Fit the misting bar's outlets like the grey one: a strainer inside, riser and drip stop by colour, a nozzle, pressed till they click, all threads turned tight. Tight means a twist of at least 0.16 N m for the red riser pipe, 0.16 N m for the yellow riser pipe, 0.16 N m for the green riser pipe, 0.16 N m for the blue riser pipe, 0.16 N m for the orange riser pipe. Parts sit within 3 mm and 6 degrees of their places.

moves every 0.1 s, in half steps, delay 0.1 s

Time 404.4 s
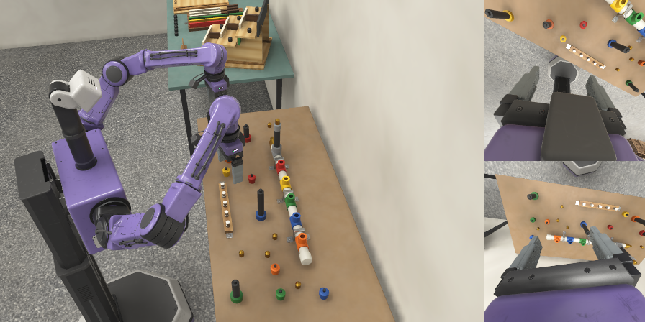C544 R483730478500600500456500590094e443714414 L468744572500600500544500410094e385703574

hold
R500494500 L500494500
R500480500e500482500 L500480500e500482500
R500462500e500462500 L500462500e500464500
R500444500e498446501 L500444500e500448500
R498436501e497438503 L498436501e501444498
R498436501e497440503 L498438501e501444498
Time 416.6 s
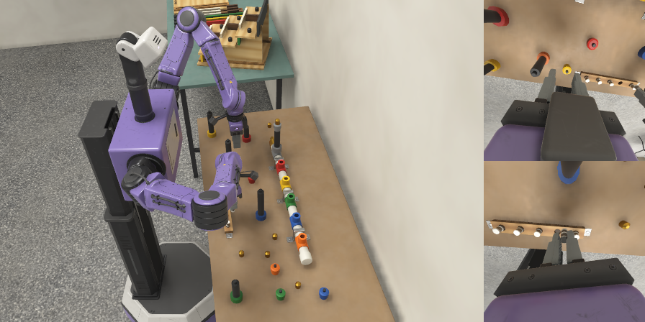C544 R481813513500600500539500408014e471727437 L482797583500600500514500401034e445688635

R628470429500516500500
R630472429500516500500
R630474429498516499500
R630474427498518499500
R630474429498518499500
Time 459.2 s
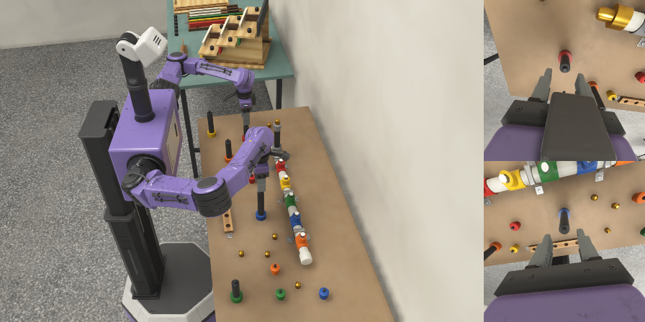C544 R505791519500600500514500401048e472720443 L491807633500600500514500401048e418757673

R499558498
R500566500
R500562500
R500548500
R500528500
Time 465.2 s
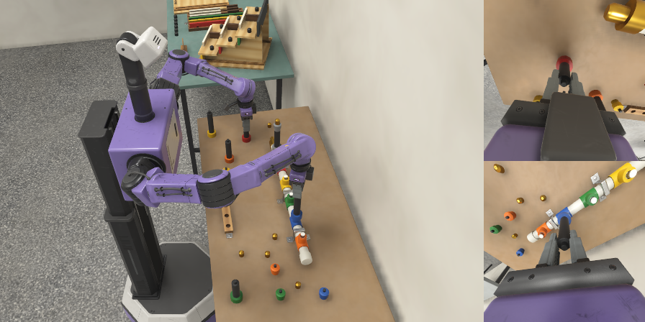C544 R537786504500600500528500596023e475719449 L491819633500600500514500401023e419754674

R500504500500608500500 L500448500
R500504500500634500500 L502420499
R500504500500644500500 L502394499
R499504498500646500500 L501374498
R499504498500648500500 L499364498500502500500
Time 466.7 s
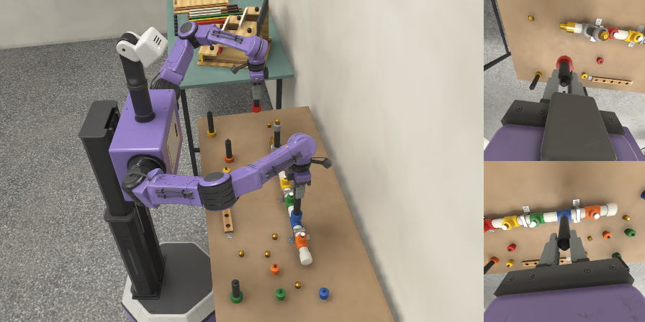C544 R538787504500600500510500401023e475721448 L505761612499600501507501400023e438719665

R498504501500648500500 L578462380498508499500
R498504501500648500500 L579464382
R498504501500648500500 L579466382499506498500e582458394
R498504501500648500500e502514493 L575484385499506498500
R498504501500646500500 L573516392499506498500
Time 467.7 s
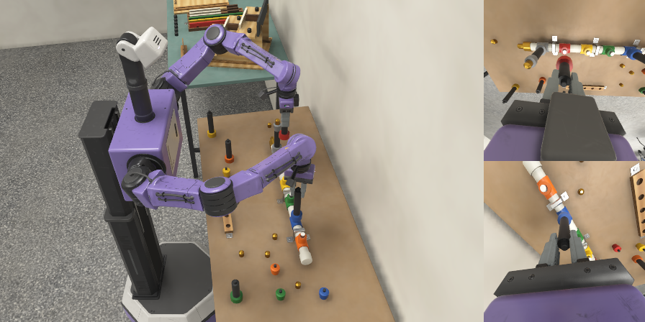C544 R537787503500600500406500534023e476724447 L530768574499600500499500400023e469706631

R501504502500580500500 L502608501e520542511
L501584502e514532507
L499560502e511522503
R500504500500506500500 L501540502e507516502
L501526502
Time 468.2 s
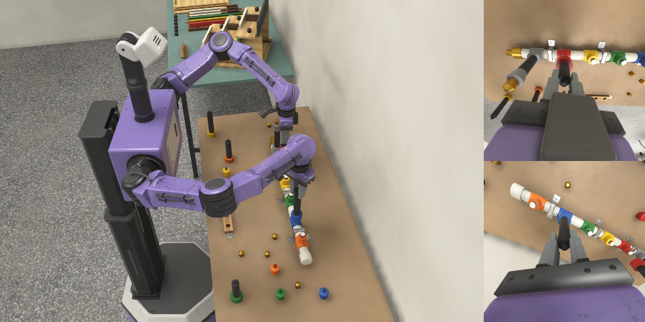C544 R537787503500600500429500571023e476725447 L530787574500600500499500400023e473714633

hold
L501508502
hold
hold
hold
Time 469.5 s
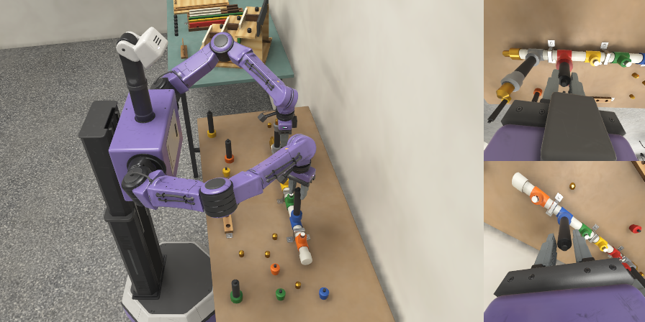C544 R537787503500600500413500550033e476725447 L529791574500600500499500400023e473716633

R500500500500360500500 L492542500
R500500500500358500500 L496536501
R500498500500358500500 L500528500
R500500500500358500500 L500522500500492500500
R500500500500358500500 L500518500500454500500e502498493
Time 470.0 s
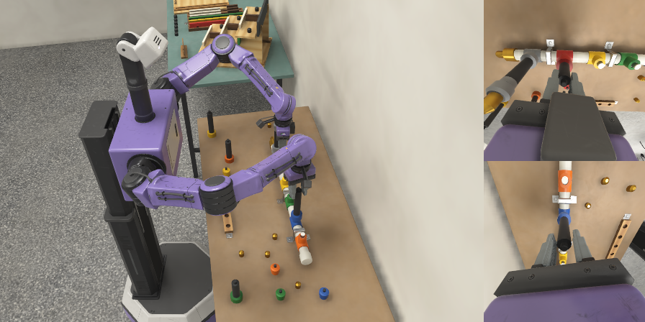C544 R537788503500600500410500457033e476724447 L528798574500600500499500400023e474718634

R500500500500358500500 L500512500500410500500e498482486
R500498500500358500500 L500508500500376500500e496470478
R500498500500358500500 L499506498500360500500e494460470
R500500500502358499500 L498504499502356499500
R500500500502360499500 L500504500502362499500e492458463
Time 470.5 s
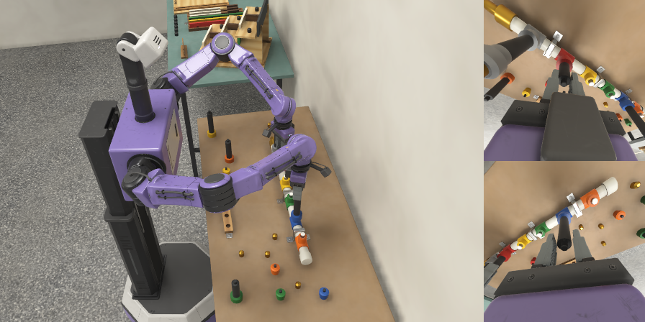C544 R537787504500600500487500401033e475722448 L528801574500600500562500421024e474714630

R500500500502360499500 L500504500500396500500
R500500500500518500500 L500500500500516500500
hold
hold
R500500500
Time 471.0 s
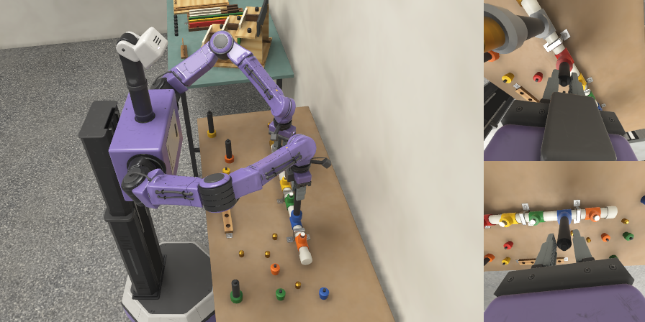C544 R537788504500600500518500402033e475722448 L528801574500600500580500440023e473710627

hold
R499500498500510500466 L500500500500510500500
R500500500500546500500 L500500500500546500500
R500500500500590500500 L500500500500590500500e506530523
R500500500500624500500 L500500500500624500500
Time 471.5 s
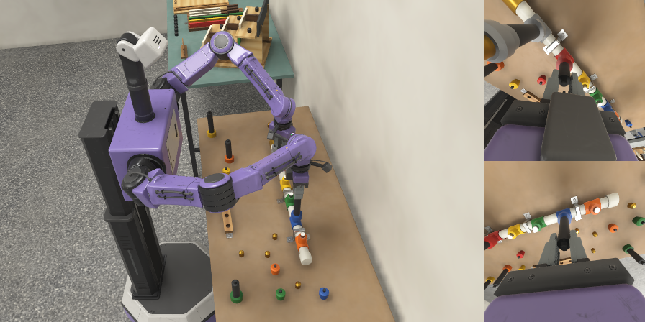C544 R537787504500600500497500400023e475722448 L528801574500600500569500428023e473711628

R500500500500640500500 L500500500500640500500e509548533
R500500500500646500500 L500500500500644500500
R500500500500648500500 L500500500500646500500e507546527
R500500500500648500500 L500500500500646500500
R500500500500648500500 L500500500500646500500e506544521
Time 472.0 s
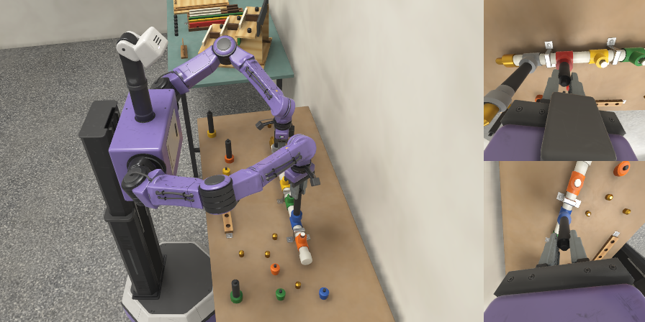C544 R537788504500600500416500446023e476723447 L528801574500600500480500402023e475720634

R500500500500648500500 L500500500500646500500
R500500500500650500500 L500500500500646500500e505546517
R500500500500650500500 L500500500500648500500
R500500500500642500500 L500500500500648500500
R500500500500602500500 L500500500500648500500e501536512
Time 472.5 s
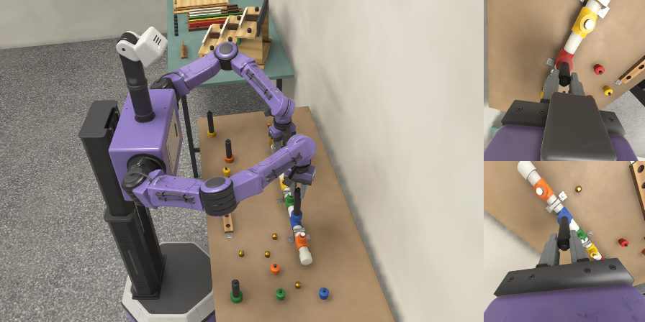C544 R537788504500600500411500545023e476725447 L528801574500600500406500466023e476728638

R500500500500550500510 L500500500500646500500
R500500500500480500500 L500500500500646500500e503542510
R498500501500420500500 L500500500500646500500
R498500501500382500500 L500500500500646500500e502542508
R498500501500366500500 L500500500500646500500
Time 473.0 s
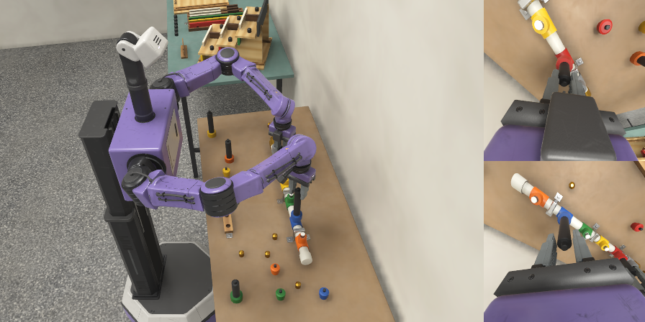C544 R537788504500600500415500552033e476725447 L528801574500600500422500563023e476736640

R500500500500362500500 L500500500500646500500
R500500500500360500500 L500500500500646500500e499534504
R499500498500360500500 L500500500500648500500
R499500498500360500500 L500500500500648500500e501536502
R500498500500360500500 L500500500500648500500
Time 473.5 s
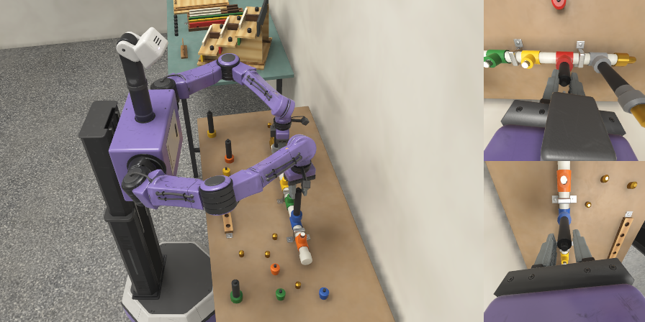C544 R537788504500600500408500460033e476724447 L528801574500600500513500599023e476743641

R500498500500360500500 L500500500500646500500e501538498
R500500500500360500500 L500500500500646500500
R500500500500360500500 L500500500500638500500
R500500500500358500500 L500500500500602500500
R500500500500358500500 L500500500500552500511
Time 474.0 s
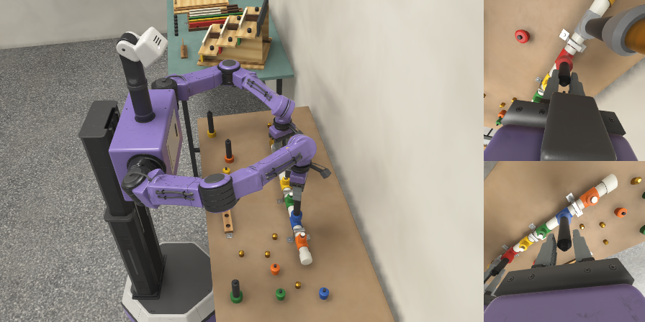C544 R537788504500600500482500402033e476722448 L528802574500600500590500543023e476749641

R500500500500360500500 L500500500500480500500e500500500
R500500500500360500500 L500500500500420500500
R498500501500360500500 L500500500500382500500e502480499
R498500501500360500500 L500500500500366500500
R500498500500360500500 L500500500500360500500
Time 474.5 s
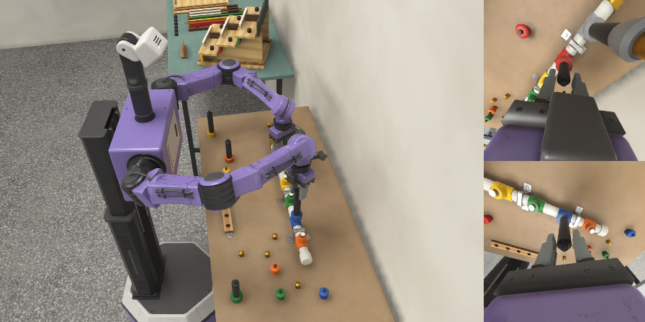C544 R537788504500600500572500430033e475721449 L528802574500600500575500567034e476749641

R500498500500366500500 L500498500500360500500e501468498
R500498500500402500500 L500498500500358500500
R500500500501452502466 L500500500500360500500e498470501
R500500500501522502500 L500500500500358500500
R500502500500580500500 L500500500500360500500e498468499
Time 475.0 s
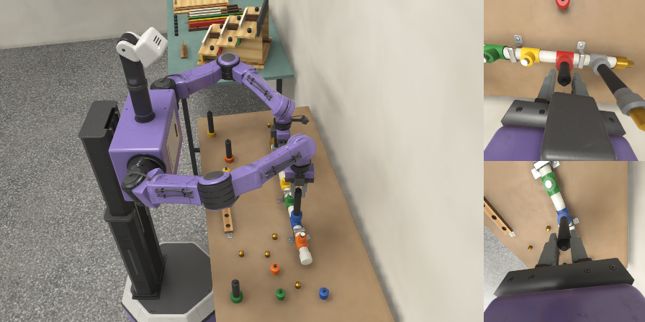C544 R537788504500600500600500492024e475721449 L528802574500600500486500599034e476742640

R500502500500618500500 L500498500500360500500e499470496
R500502500500634500500 L500500500500360500500
R500502500500640500500 L500500500500360500500e498466494
R500502500500640500500 L500500500500358500500e500468492
R500502500500640500500 L500500500500358500500
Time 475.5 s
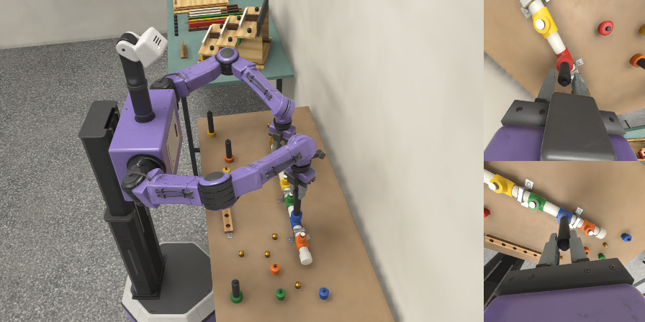C544 R537788504500600500563500422023e475721449 L528802574500600500410500544034e476735640

R500502500500640500500 L500500500500358500500e499468490
R500502500500642500500 L500498500500360500500
R500502500500642500500 L500498500500360500500e499468488
R500502500500640500500 L500498500500360500500
R500502500500640500500 L500500500500360500500
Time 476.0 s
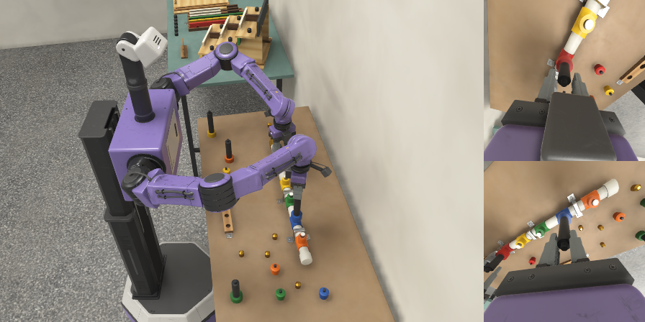C544 R537788504500600500471500404023e476722448 L528801574500600500414501449034e476728638

R500502500500640500500 L500500500500360500500e495460483
R500502500500640500500 L500500500500360500500
R500502500500640500500 L500500500498358501500e495462481
R500502500500642500500 L501498502498366501500
R500502500500642500500 L500500500498402501500
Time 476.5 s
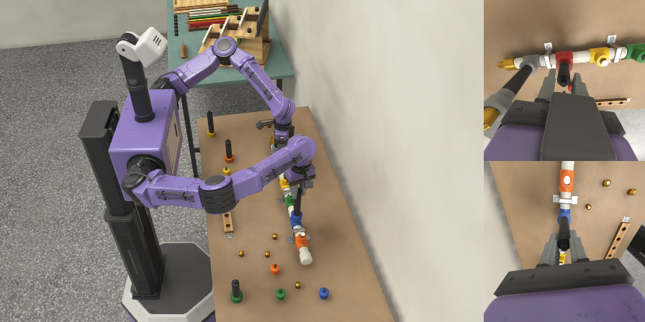C544 R537788504500600500404500471023e476723448 L528802574500600500494500400034e475720634

R500502500500642500500 L500500500500452500466
R500502500500640500500 L500500500500522500500e502512508
R500502500500632500500 L500500500500580500500
R500502500500596500500 L500500500500620500500e506542523
R500502500500548500510 L500500500500636500500
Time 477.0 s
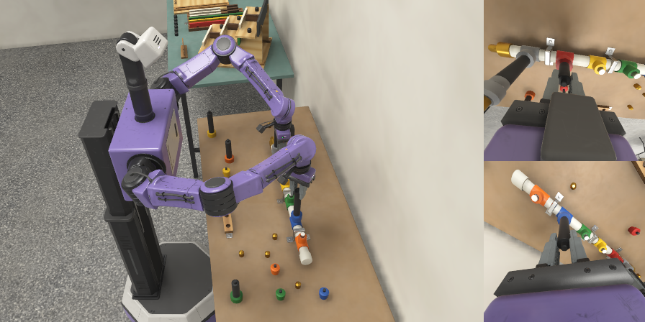C544 R537788504500600501421500561023e476725447 L528802574500600500501500400023e475719633

R500502500500478500500 L500500500500640500500e505542519
R500502500500420500500 L500500500500640500500
R500498500500382500500 L500500500500640500500e504540515
R500498500500366500500 L500500500500640500500
R498498501500362500500 L500500500500640500500e504542514
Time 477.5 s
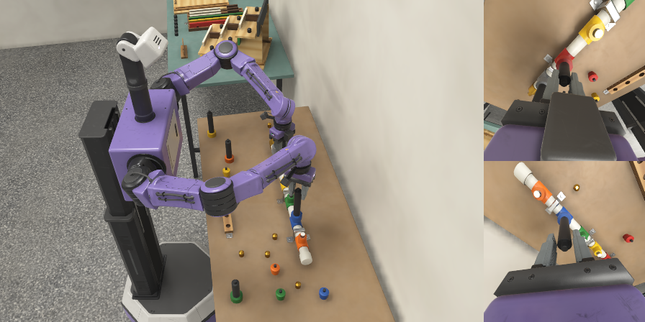C544 R538788503500600501407500536033e476725447 L528802574500600500418500443023e476726637

R500500500500360500500 L500500500500640500500
R500500500500360500500 L500500500500642500500
R500500500500360500500 L500500500500642500500e503540510
R500500500500360500500 L500500500500642500500
R500500500500360500500 L500500500500640500500
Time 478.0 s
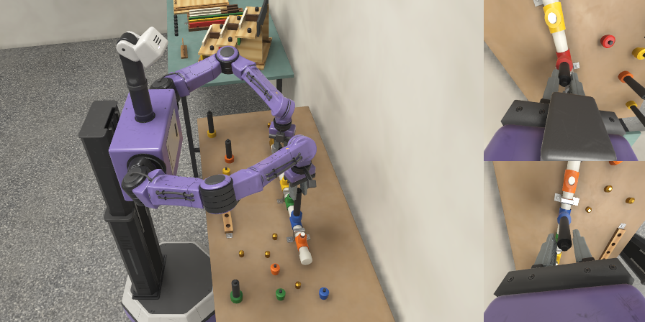C544 R537788504499600500418500443033e476723448 L528802574500600500407500537023e476734639

R500500500500360500500 L500500500500640500500e498534509
R500498500502360499500 L500500500500640500500
R500498500502360499500 L500500500500642500500
R498498501502360499500 L500500500500642500500e499532504
R498500499500358500500 L500500500500640500500
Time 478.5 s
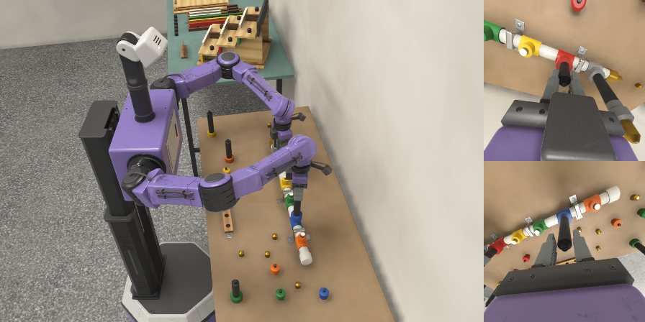C544 R538788504499600500501500400033e476722448 L528802574500600500479500598023e476741640

R499500498500358500500 L500500500500640500500e500536500
R500500500500358500500 L500500500500640500500
R500500500500360500500 L500500500500642500500e501536498
R500500500500360500500 L500500500500642500500
R500500500500368500500 L500500500500634500500e499532498
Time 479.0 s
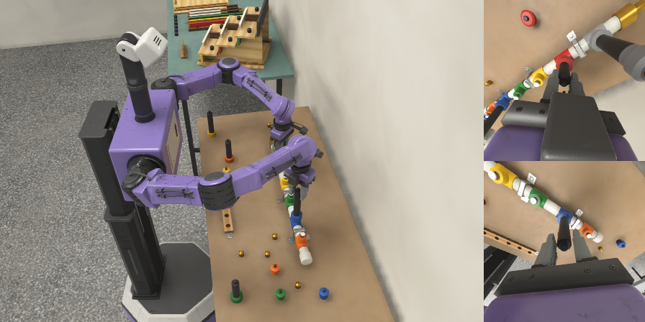C544 R537788503500600500584500446033e475721449 L528802574500600500569500572023e476747641

R500498500500404500500 L500500500500598500500
R498500501500446500500
hold
hold
R500500500
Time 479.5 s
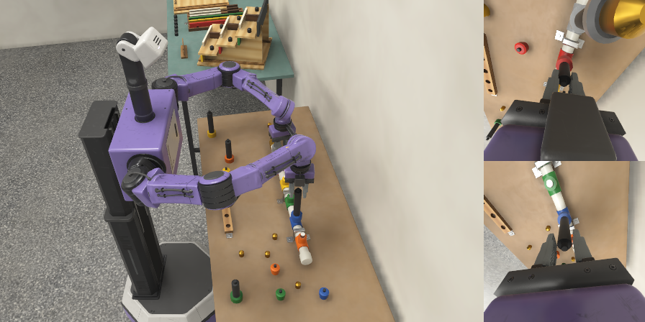C544 R537788504500600499600500495033e475721449 L528802574500600500596500528023e476751640

hold
R500500500500522500466 L500500500500478500511
R500500500500564500500 L500500500500436500500e502486499
R500500500500604500500 L500500500500396500500
R500500500500628500500e502506499 L500500500500370500500e501474502
R500500500500638500500 L500498500500362500500
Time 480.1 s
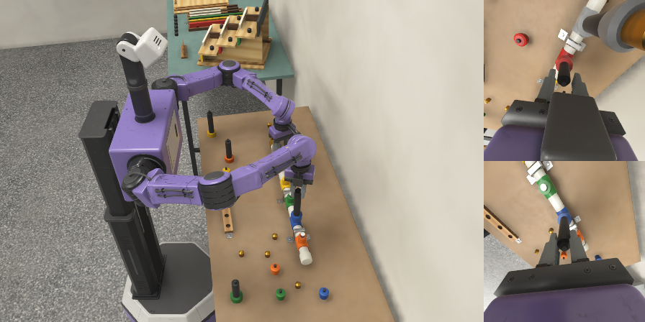C544 R537788504500600499595500469023e475721449 L528802574500600500586500552034e476750641

R500500500500640500500 L500498500500360500500e499472502
R500500500500640500500 L500500500500360500500
R500500500500640500500 L500500500500360500500e498470501
R500500500499640498500 L500500500500360500500
R500500500499642498500 L500500500500358500500e501470496
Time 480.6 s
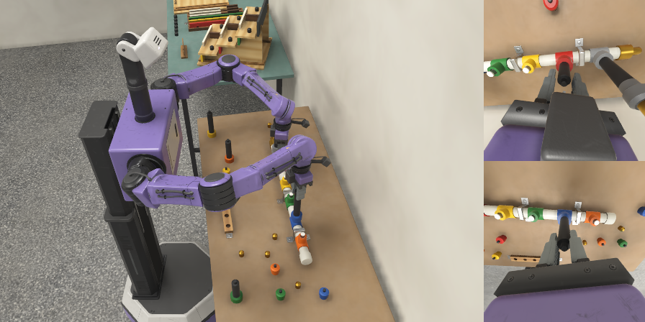C544 R537788504499600500529500404023e475722449 L528802574500600500506500600034e476743640

R500500500500642500500 L500498500500358500500
R500500500500640500500 L500498500500358500500e499468496
R500500500500640500500 L498500501500360500500
R500500500498640501500 L498500501500360500500e498468494
R500500500498640501500 L500500500500360500500
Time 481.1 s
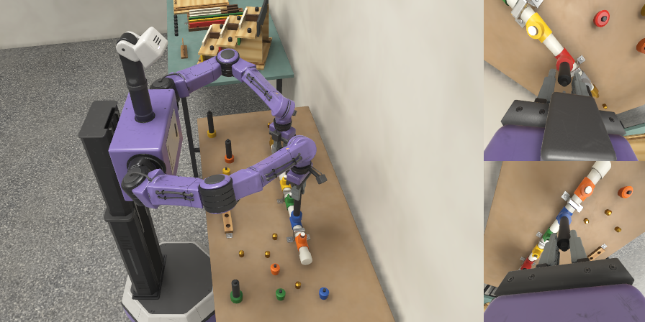C544 R537789504500600501437500423023e476723448 L528802574500600500420500560034e476737640

R500500500498640501500 L500500500500360500500e500472492
R500500500498642501500 L500500500500360500500
R500500500498642501500 L500500500500360500500
R500500500498642501500 L500500500500358500500e498464486
R500500500500640500500 L500498500500358500500
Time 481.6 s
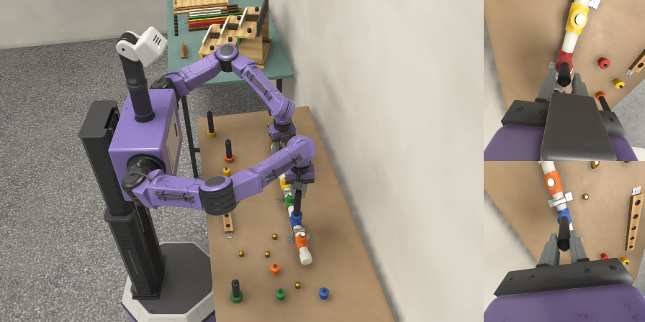C544 R537789504500600501400500510023e476724447 L528802574500600500405500467034e476730638

R500500500500616500500 L500498500500358500500e496466486
R500500500500576500500 L501498502500360500500
R500500500500512500510 L500500500500360500500
R500500500500448500500 L500500500500360500500e494460479
R500500500500398500500 L500500500500382500500
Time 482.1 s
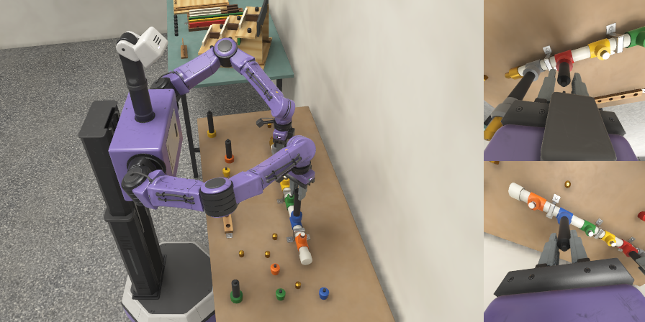C544 R537789504501600500429500571034e476725447 L528802574500600500475500403034e475722634

R498500501500372500500 L500498500500424500500
R498498501500362500500 L500500500500488500466
R500500500498360501500 L500500500500554500500e502520514
R500500500498360501500 L500500500500602500500
R500500500500360500500 L500500500498628501500
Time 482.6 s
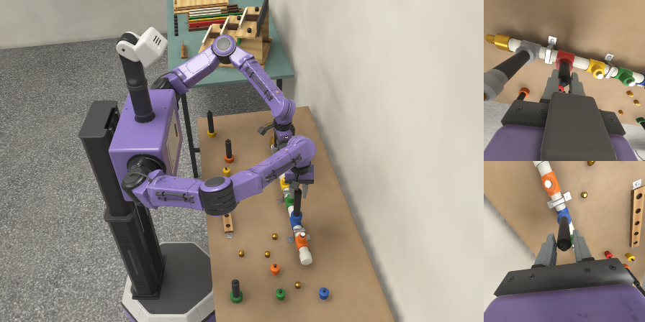C544 R537789503500600501400500498033e476724447 L528802574500600501516501401023e475718632

R500500500500360500500 L500500500498638501500e504542524
R499500498500360500500 L500500500500640500500
R500500500500360500500 L500500500500642500500e503544520
R500500500500360500500 L500500500500642500500
R500498500500360500500 L500500500500642500500e502542516
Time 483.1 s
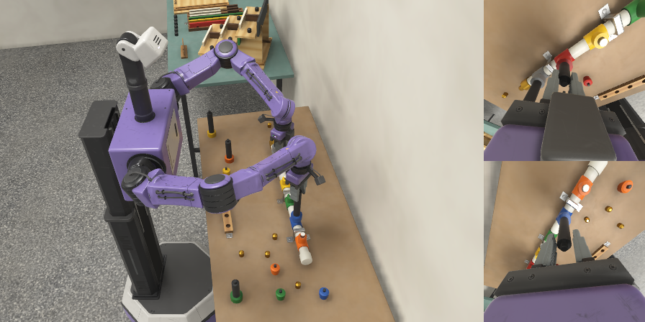C544 R537789503500600500446500416033e476723448 L528802574500600500431500428023e476726636

R500498500500360500500 L500500500500640500500
R500500500500360500500 L500502500500640500500e503542512
R500500500500360500500 L500502500500640500500
R500500500500358500500 L500502500500640500500
R500500500500358500500 L500502500500642500500e502534506
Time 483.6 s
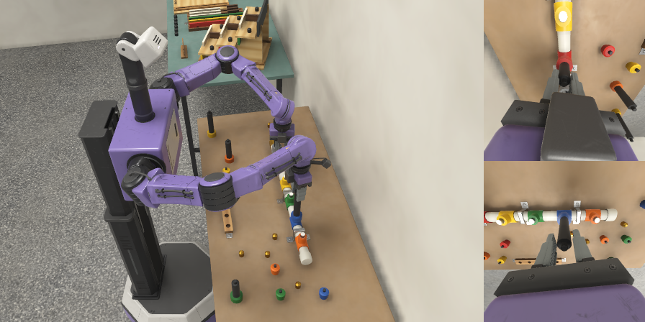C544 R537789503500600500539500408033e475721448 L528802574500600500402500518023e476734639

R500500500500360500500 L500502500500642500500
R500500500500360500500 L500502500500642500500e500536506
R500500500500384500500 L500502500500640500500
R500500500501424502500 L502502499500640500500e502538501
R500500500501486502466 L502502499500640500500
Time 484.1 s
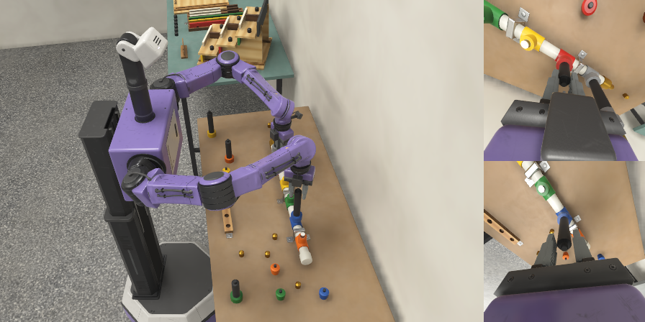C544 R537789503500600500598500479033e475721449 L528802574500600500460500592023e476740640

R500500500500550500500 L502502499500640500500e502536501
R500502500500598500500 L502502499500642500500
R500502500500622500500e502506499 L502502499500642500500e500534500
R500502500500632500500 L502502499500642500500
R500502500500634500500 L502502499500640500500e501534496
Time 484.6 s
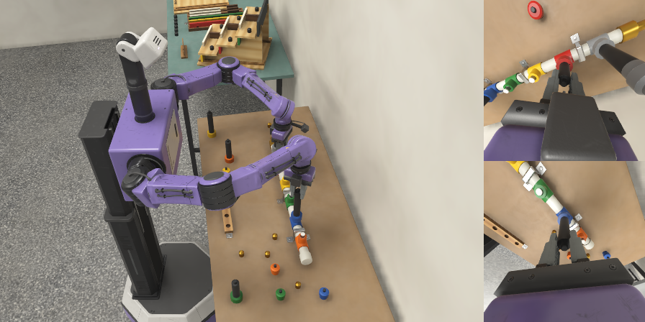C544 R537789504500600500589500454023e475721449 L528803574500600500554500584023e476747641

R500502500500634500500 L500502500500618500500
R500502500500634500500 L500500500500576500500
R500502500500634500500 L500500500500512500511
R500502500500634500500 L502500499500446500500e499490502
R500502500500634500500 L500500500500398500500
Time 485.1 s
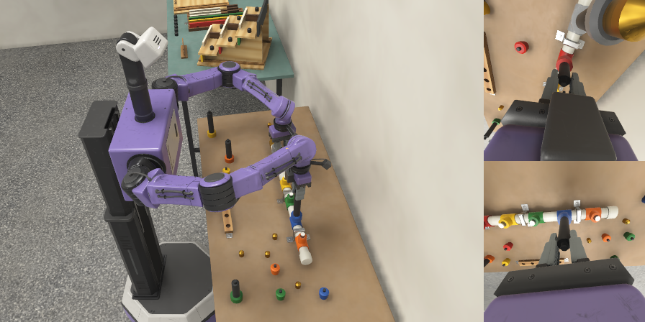C544 R537789504500600500516500401023e475722448 L528803574500600500595500530034e476751640

R500502500500634500500 L500500500500372500500e501472502
R500502500500634500500 L500502500500362500500
R500502500500634500500 L500500500500360500500e501474502
R500502500500620500500 L500498500500360500500
R500502500500594500500 L500498500500360500500
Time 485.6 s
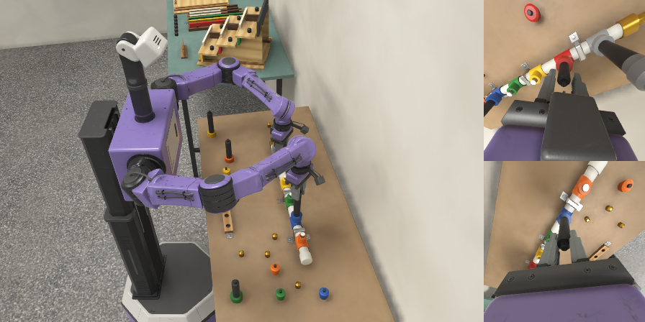C544 R537789504500600500430500428023e476723448 L528803574500600500543500590034e476746641

R500502500500570500500 L500500500500360500500e499466498
R500502500500554500500 L500500500500360500500
R500502500500548500500 L500500500500358500500e502472493
R500502500500546500500 L500500500500358500500
R500502500500546500500 L500500500500358500500e500472494
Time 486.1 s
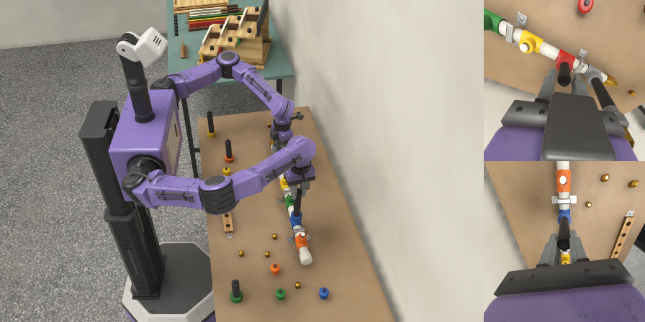C544 R537789503500600500403500474023e476724448 L528803574500600500450501586034e476739640

R500502500500546500500 L500500500500360500500
R500502500500546500500 L500500500500360500500e500468492
R500502500500546500500 L500498500500360500500
R500502500500546500500 L500500500501360502500e499468490
R500502500500546500500 L500500500501360502500
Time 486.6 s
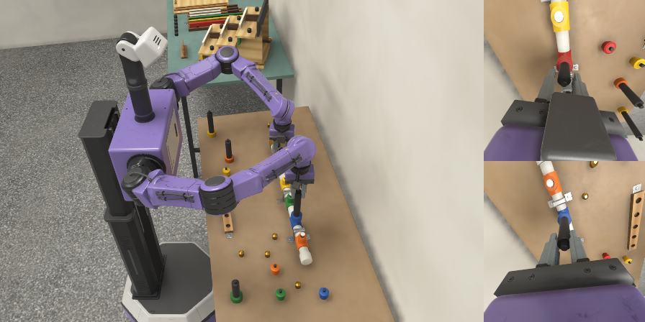C544 R537789503500600500400500506023e476724447 L528803574501600500400501506034e476733639

R500502500500546500500 L500500500500360500500e499468488
R500502500500546500500 L500500500500358500500
R500502500500542500500 L500500500500374500500
R500502500500534500500 L501500502500402500500e497476490
R500502500500526500500 L500500500500430500500
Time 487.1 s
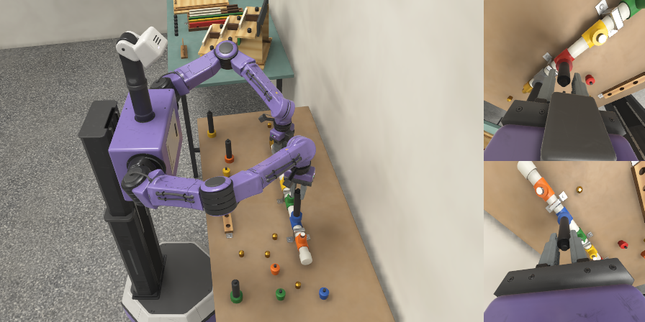C544 R537789503500600500407500536023e476724447 L528803574500600500439500421034e476726636

R500500500500494500500 L500500500500518500500
L500500500
hold
hold
hold
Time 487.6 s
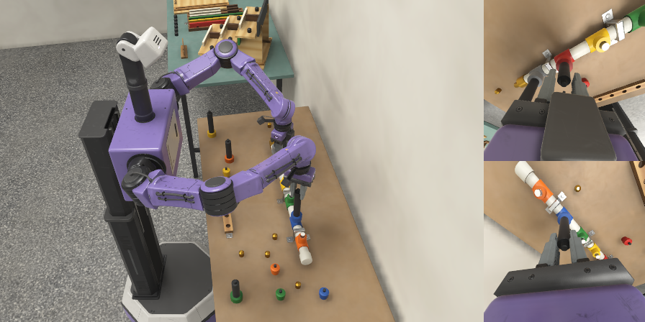C544 R537789503500600500408500540023e476724447 L528803574500600500445500417034e476725636

R500500500500498500524 L500500500500542500466
L500500500500584500500e503524510
L500502500500618500500
R500496500 L500502500500630500500e502540516
R500482500 L500502500500634500500
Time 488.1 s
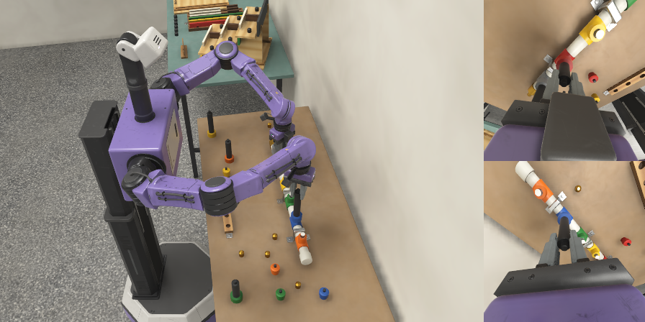C544 R537789503500600500408500539023e476724447 L528803574500600500419500442023e476728637

R498460499500496500500 L500502500500636500500
R491432490500490500500 L500502500500636500500e501534510
R481414474500480500500 L500502500500636500500
R458424443500460500500 L500502500500636500500e502538508
R438452415500438500500 L500502500500636500500
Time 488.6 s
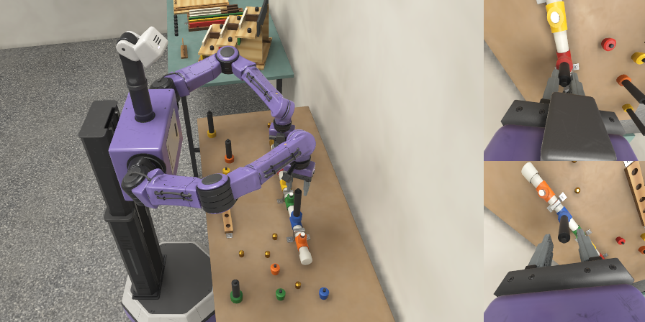C544 R536780502500600500406500535047e474720446 L528803574500600500405500531023e476734639

R423490394500420500500 L500502500500636500500e502538506
R416520386500408500500 L500502500500636500500
R414536384499402502500 L500502500500636500500e498536507
R412544385499396502500 L500502500500636500500
R412546385499392502500 L500502500500636500500
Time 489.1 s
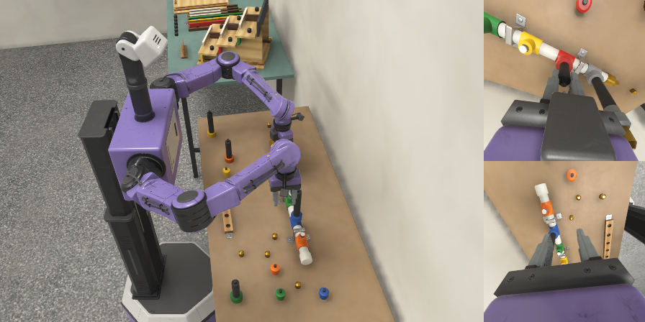C544 R522777483501600501401501483047e458719427 L528803574500600500470500595023e476741640

R412546385498390501500 L500502500500636500500e501532502
R412546385498390501500 L499502498500636500500
R412546385498392501500 L499502498500630500500
R412546385499394502500 L499502498500606500500e498526501
R414548386499396502500 L499502498500576500500
